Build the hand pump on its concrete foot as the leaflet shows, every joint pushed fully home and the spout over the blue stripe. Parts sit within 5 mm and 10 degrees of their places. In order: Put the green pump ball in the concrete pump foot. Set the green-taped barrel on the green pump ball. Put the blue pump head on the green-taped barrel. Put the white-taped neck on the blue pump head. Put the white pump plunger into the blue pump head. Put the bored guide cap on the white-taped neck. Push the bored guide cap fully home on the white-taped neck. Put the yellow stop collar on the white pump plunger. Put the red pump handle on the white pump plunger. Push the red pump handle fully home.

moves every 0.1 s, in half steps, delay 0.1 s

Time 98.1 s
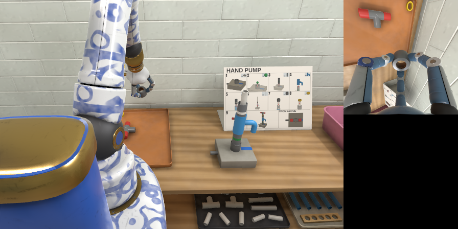C533 R466618475503588547539456581033t500475645i522513646m479512645e469505388

R595442452506496481500
R595444452500496482500
R599446452494496483500m535483476
R601450451487496484500
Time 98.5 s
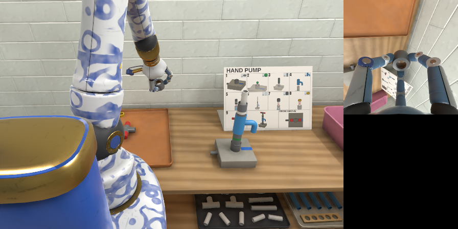C533 R486605465512584552530447579033t500475645i522513646m479512645e471499371

R602452453484496486500
R602454453479496488500
R605458454474496493500
R606462453470496497500
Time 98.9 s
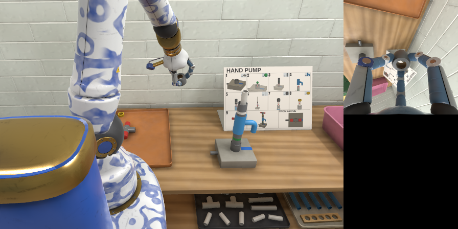C533 R510594453521589542521455587033t500476645i522513646m479512645e474497362

R606468453468494503500
R611470453466494508500e572522509
R613476452467496514500
R615482453468496516500
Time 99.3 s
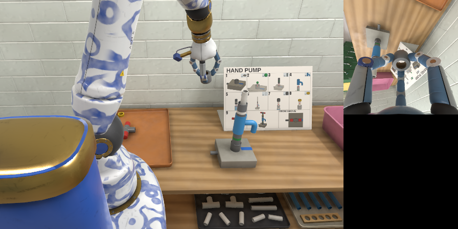C533 R533587443516596521518476595033t500476645i522513646m480513645e487501363

R611490453471496519500
R604498457476496519500
R584504462481498516500
R555506477488500508500
